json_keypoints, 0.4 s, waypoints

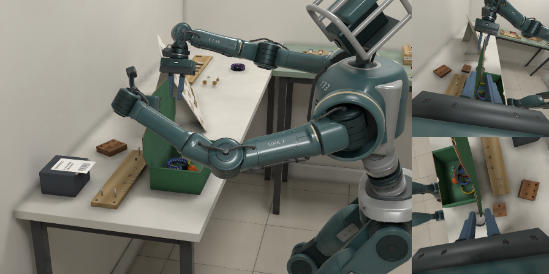R 617 -164 1001, 0 41 -91, 100 2 1, 20. L 612 97 1071, 2 -93 -38, -100 -2 -2, 20. Base. Camera 34 1705 1739, 23 -88 -41, -97 -25 0
{"right": {"points": [616.8, -212.8, 1110.1, 597.0, -164.0, 1000.4, 637.5, -163.2, 1000.9]}, "left": {"points": [609.4, 208.6, 1116.2, 592.1, 97.1, 1070.6, 632.2, 97.8, 1071.4]}, "base": [0.0, 0.0, 0.000]}

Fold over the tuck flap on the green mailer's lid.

{"right": {"points": [616.5, -206.7, 1096.0, 599.9, -157.8, 986.3, 634.3, -157.2, 986.8]}, "left": {"points": [609.3, 205.0, 1114.6, 597.1, 93.5, 1069.4, 627.3, 94.1, 1069.9]}, "base": [-0.1, 0.0, 0.000]}
